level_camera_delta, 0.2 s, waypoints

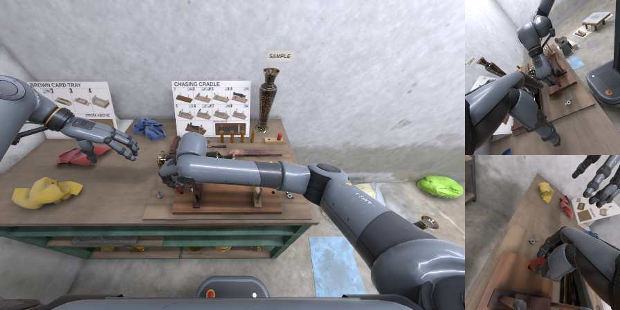R -204 496 312, 5 100 -1, -96 5 27, 13, tips 17 31 124, 25 62 124, 6 59 126, -14 43 56. L -376 364 328, 1 100 -1, -99 1 -17, 96, tips 17 13 122, 29 -106 123, 6 -107 125, -18 -107 121. Base. Head 0 47. Camera 599, 0 73 68, 100 0 0

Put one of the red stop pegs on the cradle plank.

R500503501500500499487t501515496i499493498m500490495r500500500 L500500500 B500500500
